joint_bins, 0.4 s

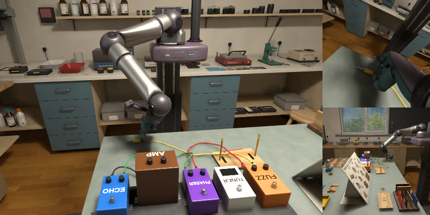R joints 54 103 60 82 89 -100 40, 372 -177 26, -1 -31 -95, -100 3 0, 12, tips 17 28 106, 17 67 108, 7 44 74, -10 40 66, -21 39 60. Torso joints 906. Base. Camera 1133 -158 499, -91 8 -41, 10 100 -1

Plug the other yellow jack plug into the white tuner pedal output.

125 136 123 113 125 134 125 33 128 128 128 128 128 128 128 128 128 128 128 128 128 128 128 128 128 128 128
